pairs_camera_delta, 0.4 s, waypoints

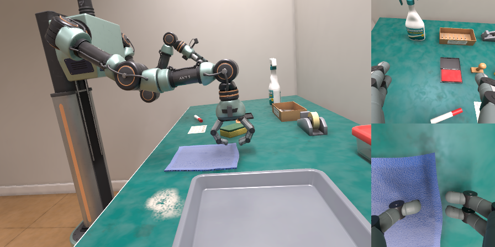R 154 68 775, 13 97 22, 97 -8 -23, 33, tips 0 -25 129, 12 24 131, -12 24 131. L 111 -314 1289, 81 58 1, -16 25 -96, 126, tips 0 75 145, 12 -74 147, -12 -74 147. Camera 282, -13 -97 -22

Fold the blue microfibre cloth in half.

R: position x=+4 y=+20 z=+7 rotation rx=+0.5 ry=-0.6 rz=+0.2 grip=-1 thumb thumb_x=+0 thumb_y=+0 thumb_z=+0 index index_x=+0 index_y=+0 index_z=+0 middle middle_x=+0 middle_y=+0 middle_z=+0 | L: position x=+0 y=+1 z=+0
